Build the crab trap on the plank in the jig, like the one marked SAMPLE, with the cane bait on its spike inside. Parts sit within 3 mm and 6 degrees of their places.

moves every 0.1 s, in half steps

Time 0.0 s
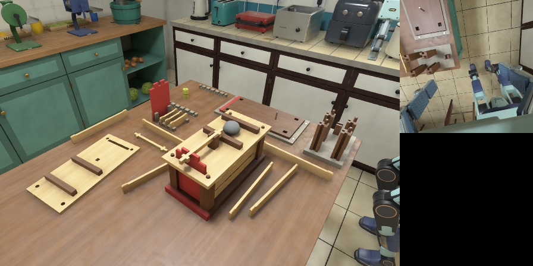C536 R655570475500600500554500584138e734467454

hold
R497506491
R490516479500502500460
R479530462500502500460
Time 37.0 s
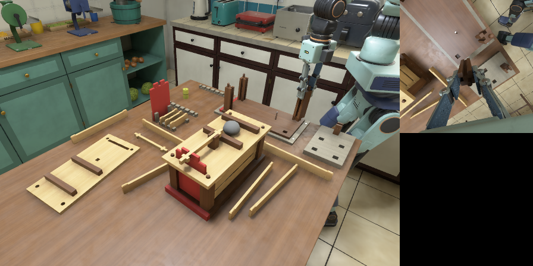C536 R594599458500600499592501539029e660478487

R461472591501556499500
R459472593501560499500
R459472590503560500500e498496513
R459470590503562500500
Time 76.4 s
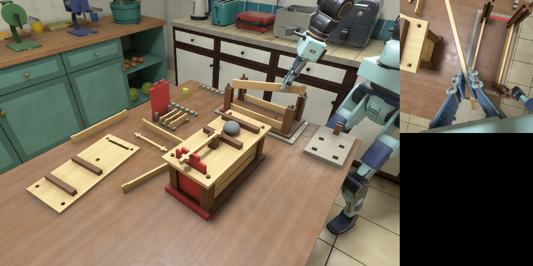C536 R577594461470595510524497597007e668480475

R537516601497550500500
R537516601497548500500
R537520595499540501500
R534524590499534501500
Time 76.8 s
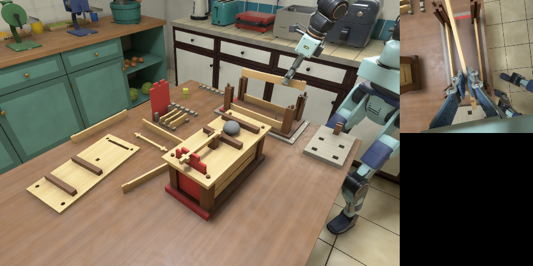C536 R584597480474595516552500586007e671477479

R526528570500524500500
R518530547500514500500
R511530526500508500500
R504526510
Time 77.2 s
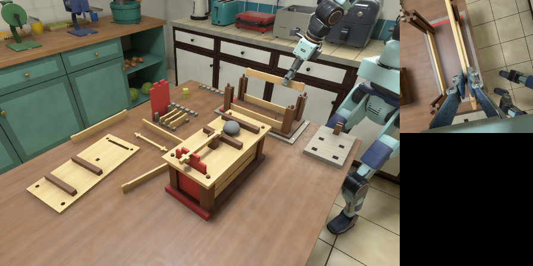C536 R589604491476595519563501578007e670477480

R500514503
hold
hold
R500500500
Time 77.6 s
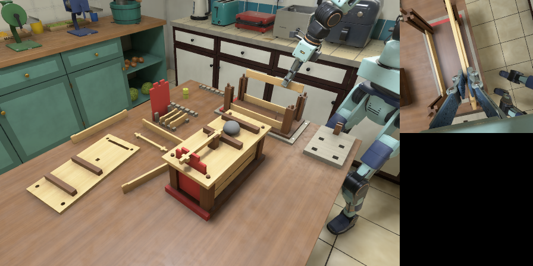C536 R589606491476595519563501578007e669478479

hold
R500506500
R499510501501500501500
R499514501
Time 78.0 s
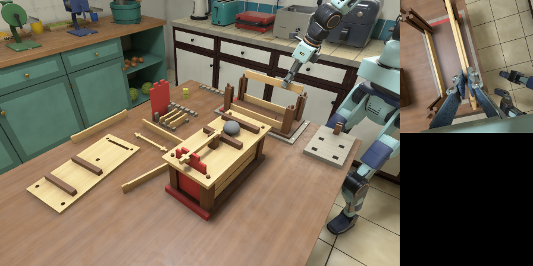C536 R589607491475595519563501578007e668478479

R500516500
R500518500
R500520500
R500532500
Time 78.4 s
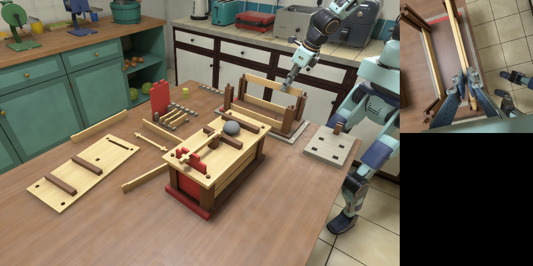C536 R589612492475595519563500578007e666480477

R500544500
R500548500
R500548500
R500544500
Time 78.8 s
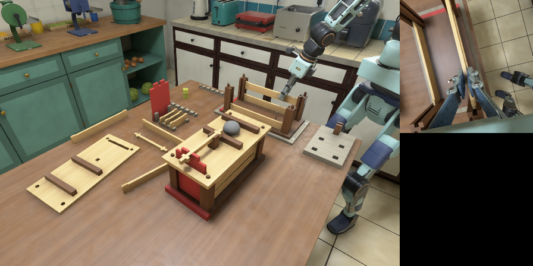C536 R589622492475595520563500578007e659485474

R500536500
R503526500
R501518499
R500510500
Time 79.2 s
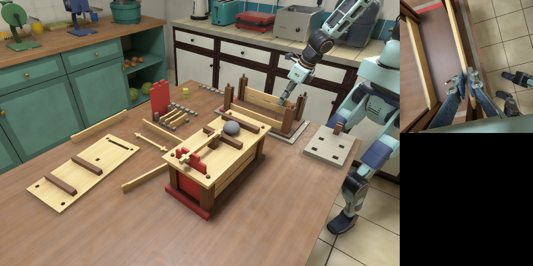C536 R589627491475595519563501578007e656488472

hold
hold
R500504500500500500514
hold
hold
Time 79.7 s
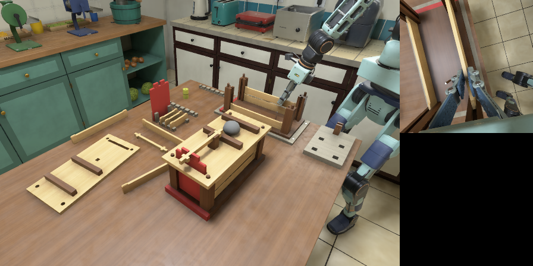C536 R589628491475595519563501578015e655489472

hold
hold
hold
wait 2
R500488500497496497500
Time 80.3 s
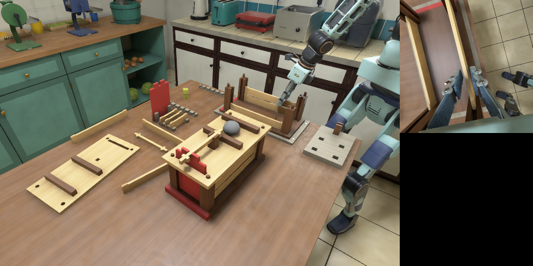C536 R589628491475595519562501578021e655489472

R500472500496494493500
R500456500493490490500
R499444499490484484527
R494434500488480479500
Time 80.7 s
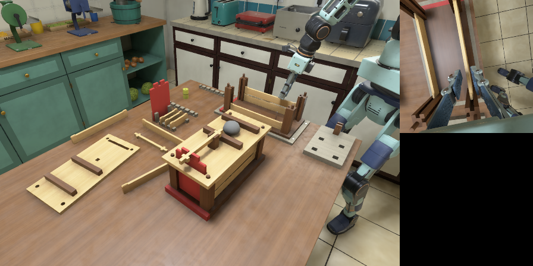C536 R589617491483598511555500584029e658483482

R490428498485478476500
R489434497486478477500
R486442497489482480500
R489458497495488486500
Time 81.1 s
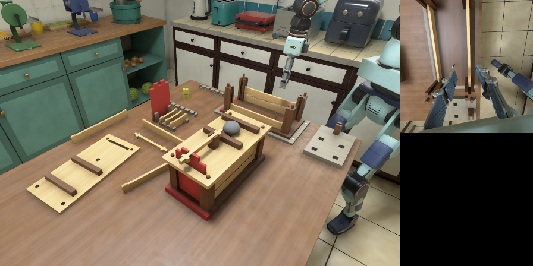C536 R586603491497600501542500591048e658480494

R493472498497494491500
R499486499
R500496500499500499500
hold
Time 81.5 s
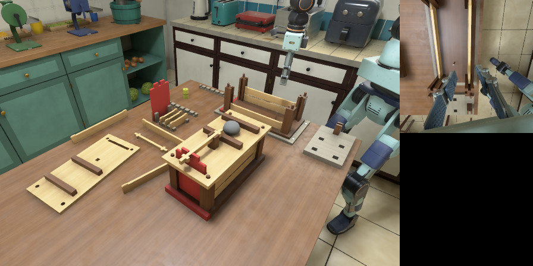C536 R586601491500600500540500592048e658480495

hold
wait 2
B500499500
B501497501
B502495502
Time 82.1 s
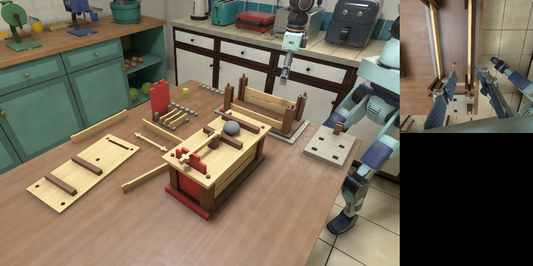C536 R585601491500600500540500592048e657480495

B502492503
B502490505
B503488506
B504487506
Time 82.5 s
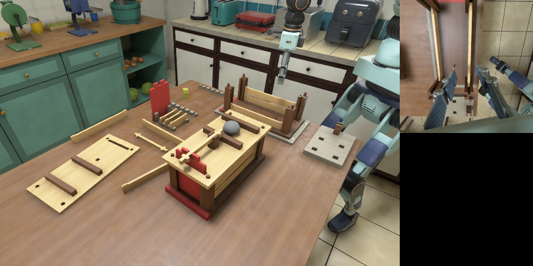C536 R583601493500600500539500592048e655480498

B505485507
B505483508
B505480509
B505478509
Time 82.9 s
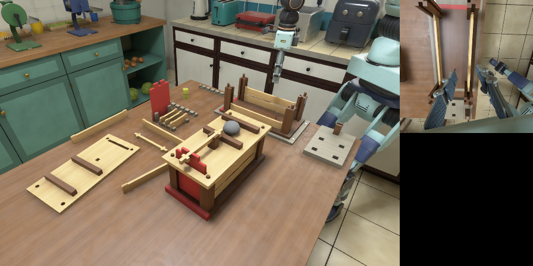C536 R578601496500600500536500593048e651480503

B506477510
B507476511
B508474513
B508472513
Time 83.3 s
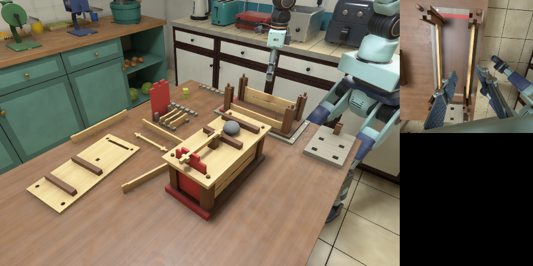C536 R572601501500600500533500594048e644480509

B508470514
B508469514
B509468514
B510466515
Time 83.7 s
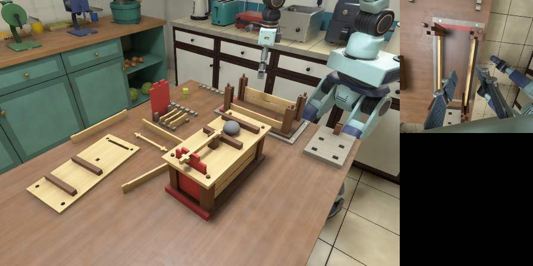C536 R564601506500600500529500596048e636480518

B510465516
B510464517
B510464517
B511463517
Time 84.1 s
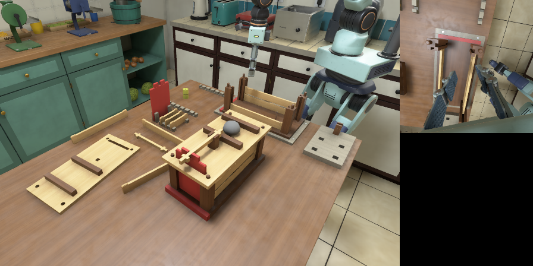C536 R554601512500600500524500597048e625480527

B511462517
B511461517
B511461518
B511461518
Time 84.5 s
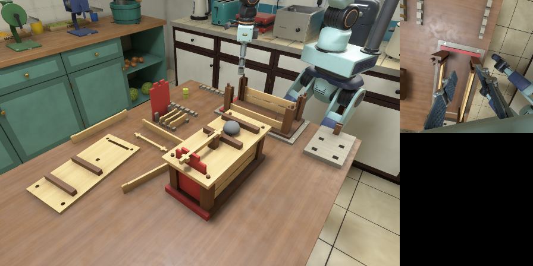C536 R543601517500600500519500598048e614480536

B511461518
B511460518
B512460518
B512460518
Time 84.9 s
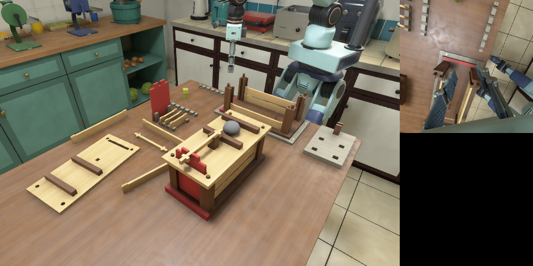C536 R532601522500600500513500599048e601480545

B511460519
B511460519
R500500500 B511461518
B511461517
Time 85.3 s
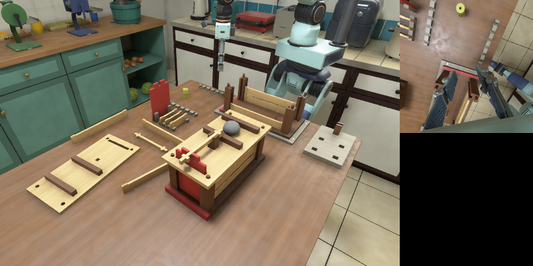C536 R520601526500600500508500600048e588480553

B511462517
B511463517
B510463517
B510465516
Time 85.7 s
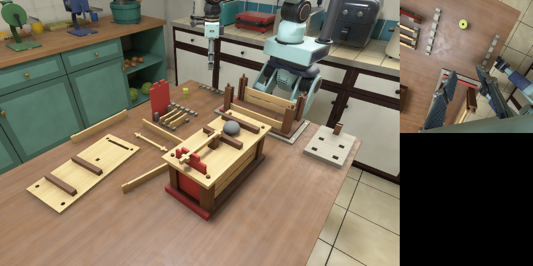C536 R509601530500600500503500600048e576480560

B510465516
B509467515
B509468515
B509469514
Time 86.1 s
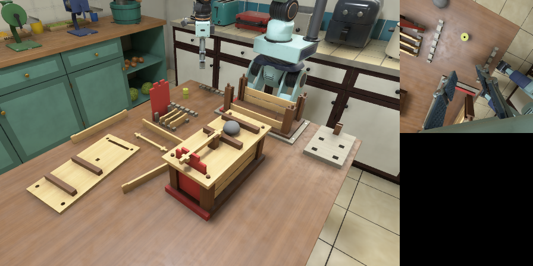C536 R500601532500600500499500600048e564480566

B508470513
B508472513
B507474512
B507476511
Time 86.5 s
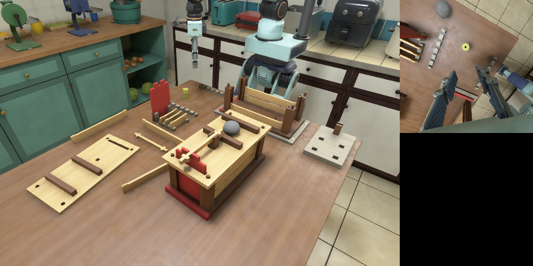C536 R491601534500600500494500600048e554480570

B506478510
B506479510
B505480509
B505482508
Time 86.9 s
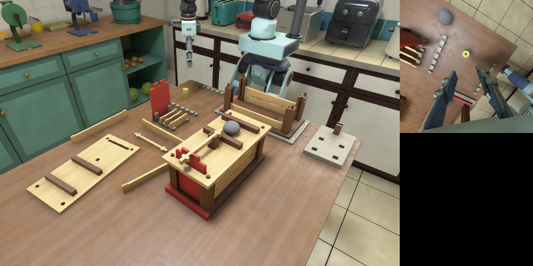C536 R484601535500600500491500600048e546480573

B504485507
B504487506
B503489505
B502491504
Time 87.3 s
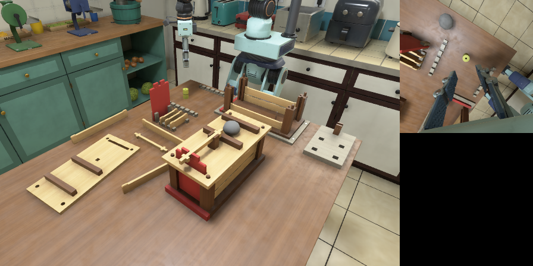C536 R481601536500600500490500599048e541480575

B502493503
B501495502
hold
hold
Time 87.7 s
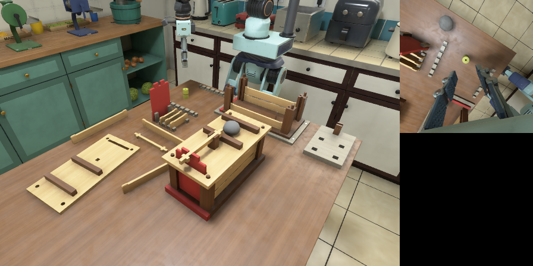C536 R480601536500600500489500599048e540480576

hold
hold
hold
R500518500
R501542499
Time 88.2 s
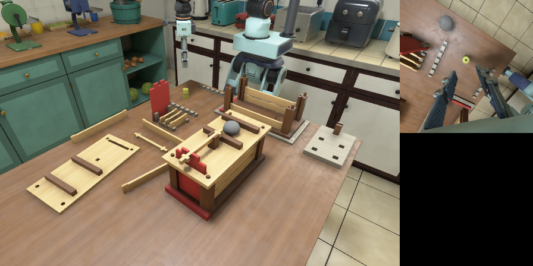C536 R480602536500600500489500599048e539481575

R500568497
R500582497
R501582499
R501570499500500500500
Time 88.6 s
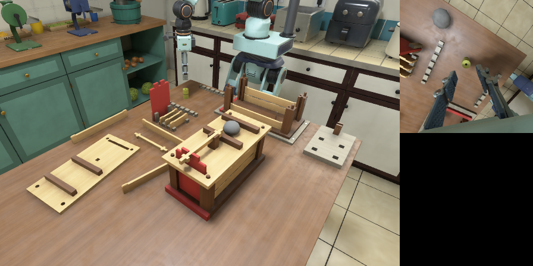C536 R480616536500600500489500599048e533487569

R499550499
R499534499
R500516500
hold
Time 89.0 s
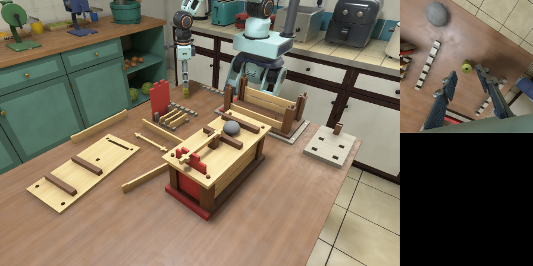C536 R480627535500600500489500599048e529491566

hold
hold
R500514500
R500530500
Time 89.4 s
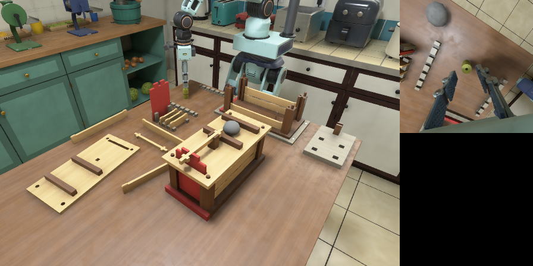C536 R480628535500600500489500599048e529492566

R500540500
R500540500
R500534500
R501526501
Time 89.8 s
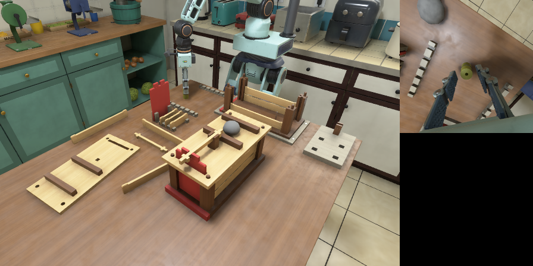C536 R480636535500600500489500599048e525497563

R500512500
hold
R500500500
R500500500500500500460
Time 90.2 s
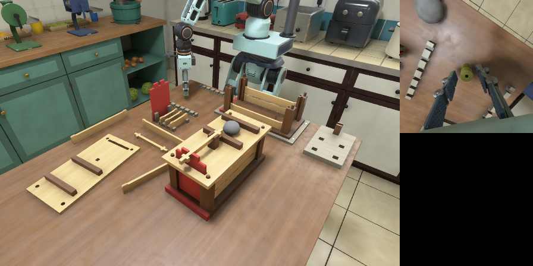C536 R480638535500600500489500599048e524497563

R500500500500500500460
R500500500500500500460
R500500500500500500461
hold
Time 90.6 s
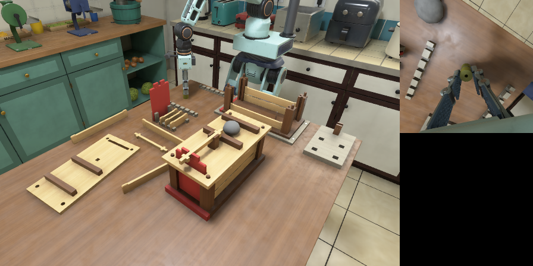C536 R480638535500600500489500599026e525497563

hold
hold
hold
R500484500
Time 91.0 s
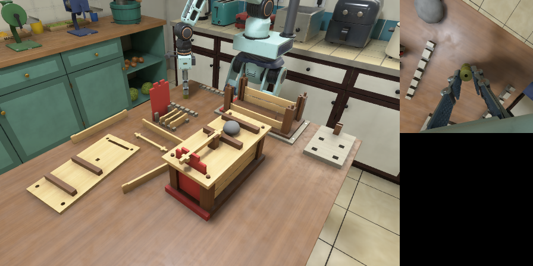C536 R480637535500600500489500599025e524497563

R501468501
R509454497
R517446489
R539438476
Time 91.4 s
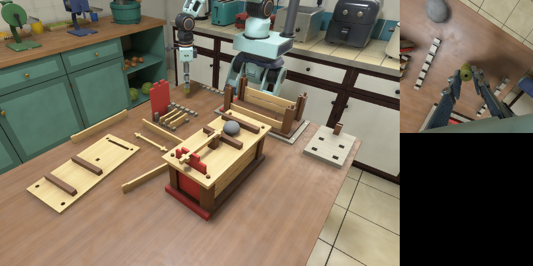C536 R482627534500600500489500599025e530492566

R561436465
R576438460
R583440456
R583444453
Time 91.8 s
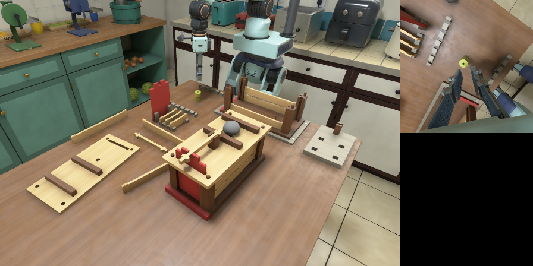C536 R499613524499600500489500599017e544483567

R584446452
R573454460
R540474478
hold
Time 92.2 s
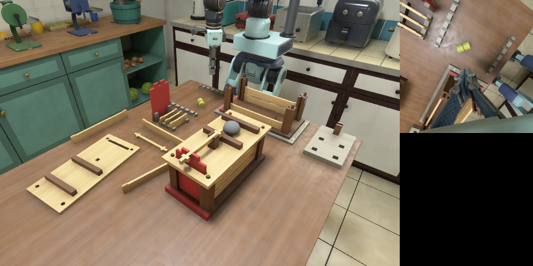C536 R511605517499600500489500599000e554478569

R497502500
hold
hold
R496510501500510494500
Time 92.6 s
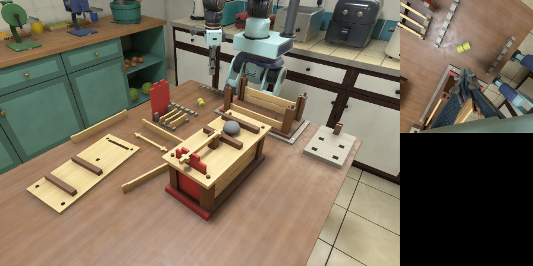C536 R511605518500600500490500600000e553478569

R491520503500524489540
R487528504500534483540
R487528507499538479540
R489526506497540477540
